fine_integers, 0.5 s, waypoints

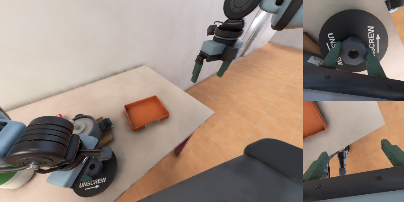R 468 -336 250, 0 0 -100, 0 -100 0, 110. L 344 136 69, -1 0 -100, -86 50 1, 49. Base. Camera 213 -25 463, 66 -22 -72, -31 -95 0
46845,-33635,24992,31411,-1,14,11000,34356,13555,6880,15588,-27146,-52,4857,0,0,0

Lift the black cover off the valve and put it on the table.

46861,-33651,24993,31412,-7,10,11000,34336,13523,3354,15237,-27355,-25,3905,0,1,0
